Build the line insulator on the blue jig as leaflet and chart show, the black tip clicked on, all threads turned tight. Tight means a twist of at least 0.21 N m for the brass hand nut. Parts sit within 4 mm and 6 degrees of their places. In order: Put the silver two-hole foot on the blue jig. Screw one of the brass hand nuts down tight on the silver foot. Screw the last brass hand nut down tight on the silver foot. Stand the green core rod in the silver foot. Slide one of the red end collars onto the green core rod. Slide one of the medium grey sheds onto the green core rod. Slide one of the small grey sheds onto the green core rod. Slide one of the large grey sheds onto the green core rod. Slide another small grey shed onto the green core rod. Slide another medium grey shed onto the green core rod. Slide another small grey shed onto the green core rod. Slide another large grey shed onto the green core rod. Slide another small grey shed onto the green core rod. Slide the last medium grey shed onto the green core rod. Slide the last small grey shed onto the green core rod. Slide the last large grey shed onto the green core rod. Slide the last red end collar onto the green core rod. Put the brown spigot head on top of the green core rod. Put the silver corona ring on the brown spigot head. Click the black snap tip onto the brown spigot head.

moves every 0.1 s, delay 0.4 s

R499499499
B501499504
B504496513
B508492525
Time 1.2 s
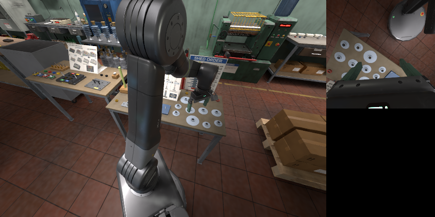C547 R551623365500600500409500458110e494515311 E475547

B512487537
B516484549
B519481559
R499500501 B522479567
B524478572
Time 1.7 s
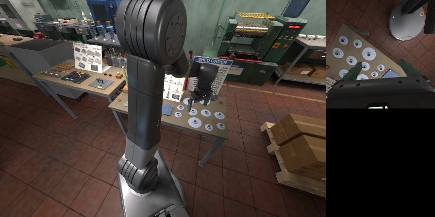C547 R551623365500600500409500458110e494515311 E475547

B525477575
B525477577
B525477576
B524477573
B522479568
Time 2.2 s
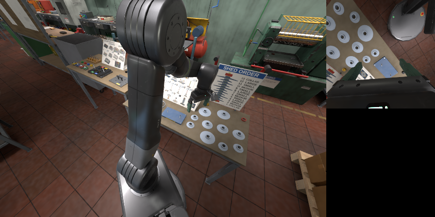C547 R551623365500600500409500458110e494515312 E475547

B519481560
B516484550
B512488540
B509492528
B505495515
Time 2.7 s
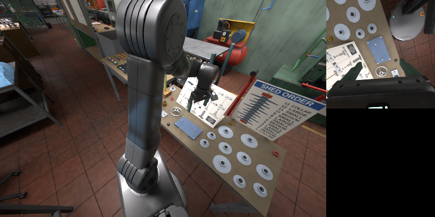C547 R550624365500600500409500458110e494515311 E475547

hold
hold
hold
hold
hold
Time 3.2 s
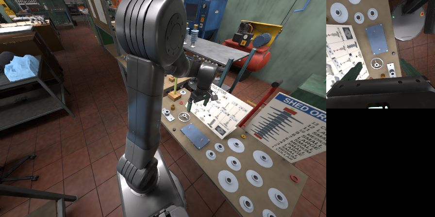C547 R550623365500600500409500458110e494515311 E475547

E491500
E467498
E434497
E404495
E388495
E391495
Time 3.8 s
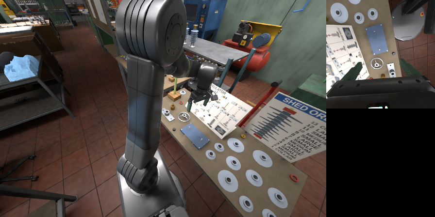C547 R550623366500600500410500457110e494515311 E475547

E414496
E448497
hold
hold
hold
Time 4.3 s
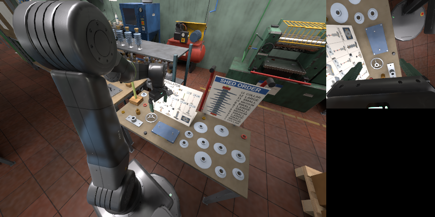C545 R484624374500600500438500421110e458515300 E448546

hold
hold
hold
R495502500500503500460
R489506501500507500460
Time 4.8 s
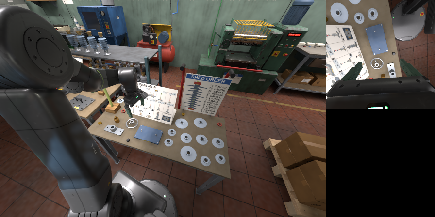C545 R458624368500600500454500411110e446515291 E438545

R478512504500513500460
R468518506501519500500
R457522508501525501500
R450524510501530501469
R446526511501532501500
R445527510500532501500
R446528510500532500500
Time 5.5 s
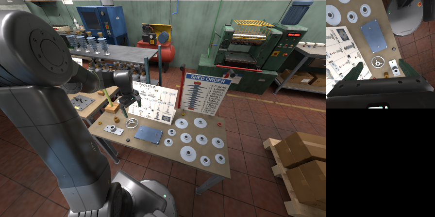C545 R450629370500600500438500422093e443517295 E438545

R448530511500532500500
R451533510500532501500
R455535509500532501500
R466534507500528501500
R477531504500522501500
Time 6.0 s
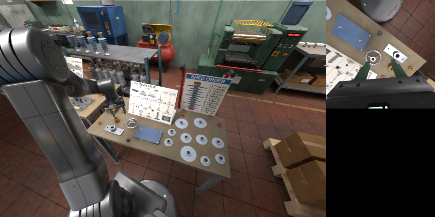C545 R425642376500600500407500463062e430524307 E438545

R488523502501515501500
R494516501501510500500
R498509499500505500500
R500505499500502500500
hold
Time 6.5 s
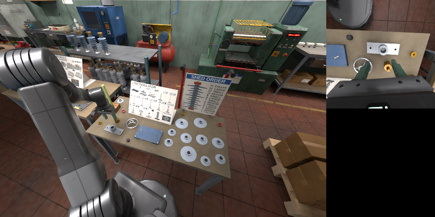C545 R401662381500600499402500521062e416536319 E438545

hold
hold
hold
hold
R501498498
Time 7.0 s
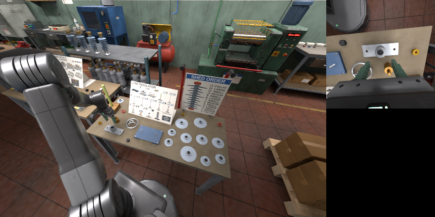C545 R400667381500600500405501531062e413539321 E438545

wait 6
R499505496500501501500
R498512494
R497521492
R497528491501500500500
R498531493
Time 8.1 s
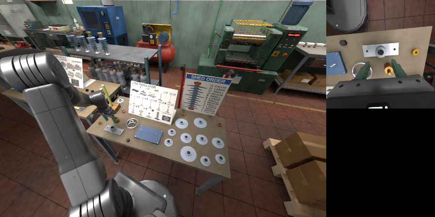C545 R400667381500600500405500531062e413539321 E438545

R499529496
R500523498500501500500
R500516499
R500509499
R500505499
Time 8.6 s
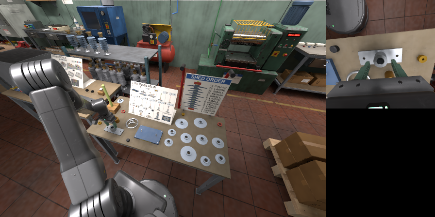C545 R398681378500600500405500531062e409544326 E438545

hold
hold
R500499499500500500460
R500499499500500500460
R500499499500500500460
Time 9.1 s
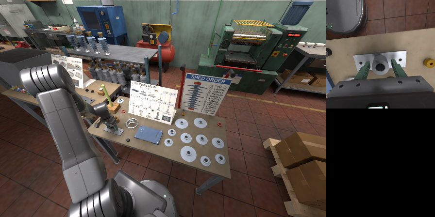C545 R398688377500600500405500532062e407550330 E438545

hold
R501499499500500500460
R501499499500500500490
R501499499500500500490
R500499498500500500490
hold
R500499499
hold
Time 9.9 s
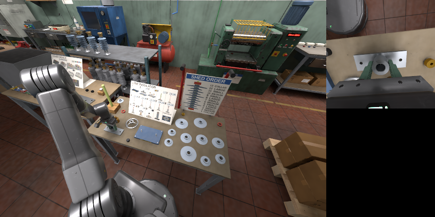C545 R398688377500600500405500532044e407550330 E438545

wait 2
R501493499
R501485499
R505472499
R511461498
R527458497
R544461497
R555469497
R559475497
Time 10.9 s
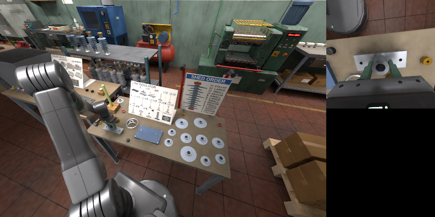C545 R399682377500600500405500532044e409546327 E438545

R562480497500501500500
R563484497
R564489497
R565494496500499499500
R564501496
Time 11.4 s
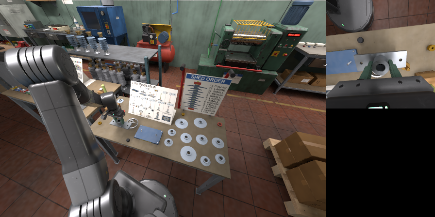C545 R422664376499600500405499532044e425532319 E438545

R561508497501499499500
R550516498501499500500
R536522498500499500500
R521521499500499499500
R509515499
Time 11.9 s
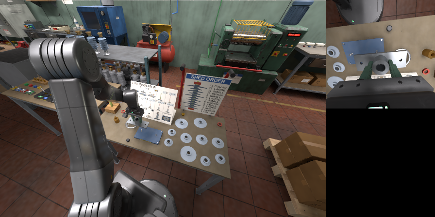C545 R456660375499600500405499532044e444529318 E438545

R503509499
R500505499
hold
hold
hold
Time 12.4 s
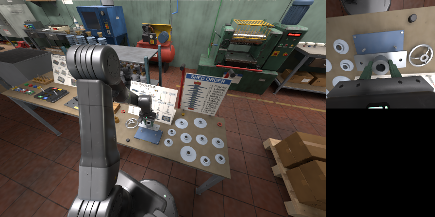C545 R473670374499600500405499531044e453534325 E438545

hold
hold
R499499500
hold
hold
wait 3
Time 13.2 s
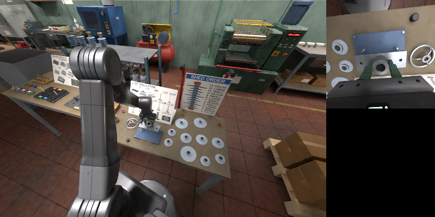C545 R473671374500600500405500531044e453536327 E438545

hold
R498500493
R497502487
R495504483
R495507483499500500500
R497509488
R499510495
R499511498
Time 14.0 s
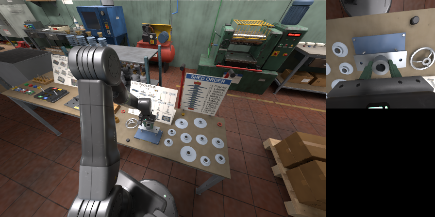C545 R472673371500600501405500531044e453535326 E438545

R499513499
R500513499
R500512499
R500509499
R500504499
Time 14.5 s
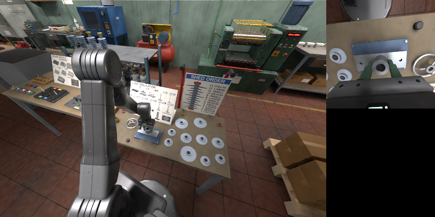C545 R471679367500600499405500531044e452537329 E438545

R500501499
hold
hold
hold
R500499499500500500518
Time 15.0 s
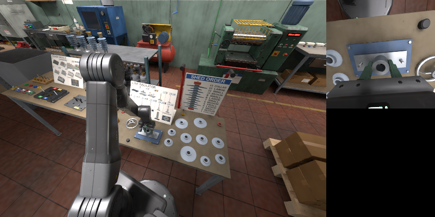C545 R471684367500600499405500531044e452541333 E438545

hold
hold
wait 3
R499500500
hold
hold
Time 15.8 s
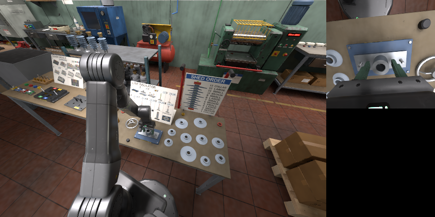C545 R471684367500600500405500531062e452541333 E438545

hold
R500493499
R500485499500499500482
R498474499501496500500
R494466500500492500500
R480463504500484500500
R464466509500477500500
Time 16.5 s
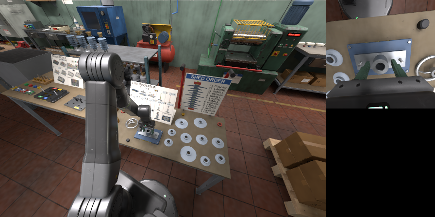C545 R471682367500600499405500530062e452541332 E438545

R450474512500473500500
R443483513499472500500
R439491514499471500500
R438495515500471500500
R438499515500471500500
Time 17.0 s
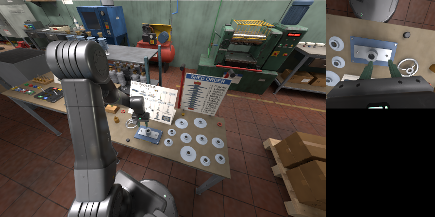C545 R462667369500600500400500508044e447531321 E438545

R438501515500470500500
R438502515500470501500
R438503514500471501500
R439505514500471501500
R439506514501471501500
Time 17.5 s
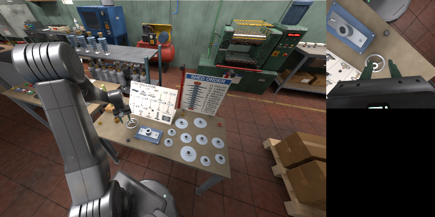C545 R427662378501600499413501451044e430531319 E438545

R439508514501472501500
R439510514500473501500
R441515514500473501500
R446520513501473501500
R457524509501475501500
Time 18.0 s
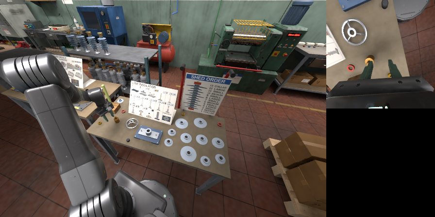C545 R394665386501600500452500412044e412540322 E438545

R470526506501480501500
R484522503500486501500
R494515501500492500500
R499509500501496500500
R500505499501498501500
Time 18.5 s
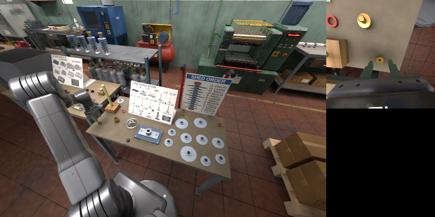C545 R366675393501600500499500400044e396556327 E438545

hold
R501499499500500500500
R501499499
hold
hold
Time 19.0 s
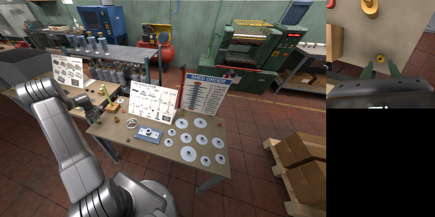C545 R363682394500600500511501401044e392562330 E438545

hold
hold
hold
R501498499
hold
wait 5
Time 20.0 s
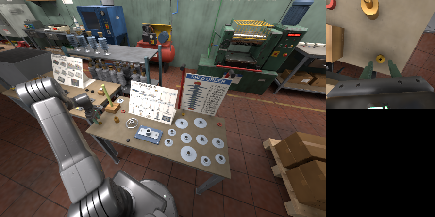C545 R363682394500600500511500401044e392562330 E438545

R500504499
R500509499
R500514499
R500517499
R501515499
R501511499
R500505499
R500503499
hold
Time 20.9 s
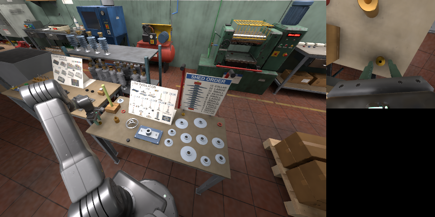C545 R363688394500600500511500401044e390566331 E438545

hold
R500499499500500500460
R500499499500500500460
R500499499500500500460
R501499499500500500469
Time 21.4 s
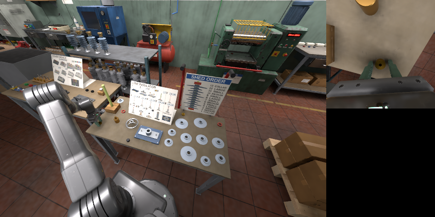C545 R363692394500600500511500401044e390568332 E438545

hold
hold
hold
hold
hold
hold
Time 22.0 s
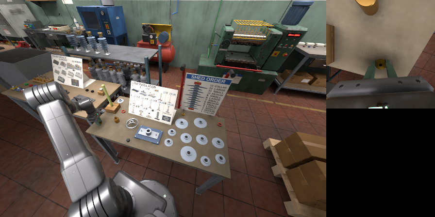C545 R363692394500600500511500401029e390568333 E438545

R500493499
R501485499
R503474498500498500500
R509466496500496500500
R523462493500493500500
R538464489500490500500
R549470486500487500500
R554476485500486500500
R557482484499486500500
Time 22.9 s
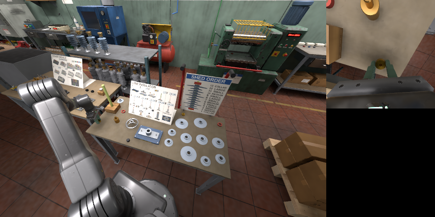C545 R365682393500600500514500401029e393561330 E438545

R558486484500486499500
R559488483500486499500
R559490483500486499500
R560492483500486500500
R560495484500486500500
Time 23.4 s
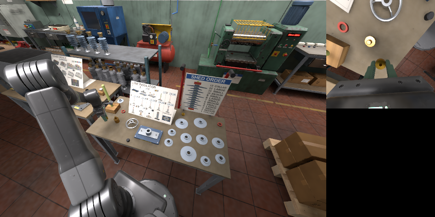C545 R390668387499600500536500407029e409543324 E438545

R560498484500486499500
R559502484500487499500
R557508484500487499500
R554514486500487500500
R542520489500489500500
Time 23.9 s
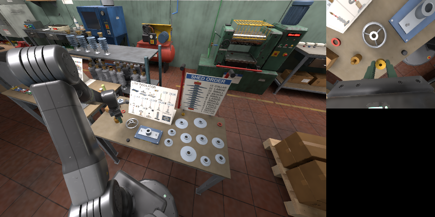C545 R419663379499600500557501418029e426533320 E438545

R529522492500491499500
R515519495500493499500
R506514497500495499500
R502509499
R500504499
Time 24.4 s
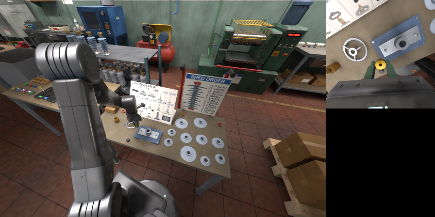C545 R450669371499600500576501435029e440532323 E438545

hold
R499500499
hold
hold
hold
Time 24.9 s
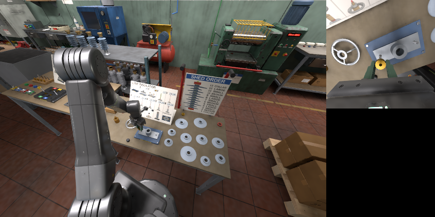C545 R455676370500600500581499441029e442536327 E438545

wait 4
R501500500
R502502501
R503503502501500501500
R502503503
R501504502
R501505501
R501505500
